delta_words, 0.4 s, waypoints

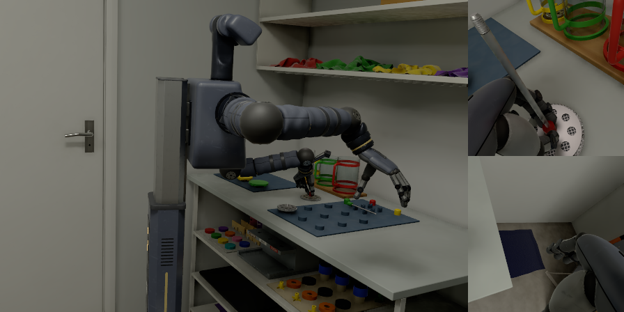R 400 324 1236, 0 100 0, 96 0 -29, 96, tips 15 -12 123, 21 106 124, 4 106 125, -13 107 122, -28 104 102. L 368 536 2079, 34 94 7, 21 0 -98, 9, tips 16 -36 123, 23 -60 125, 6 -61 124, -10 -40 65, -21 -39 58. Base. Camera 565, 1 19 98, 100 -5 0

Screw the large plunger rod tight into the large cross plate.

R right 0 L left 1 down 3 close 9t503475490i498514494m499514495r500500496l501499496 B500500500
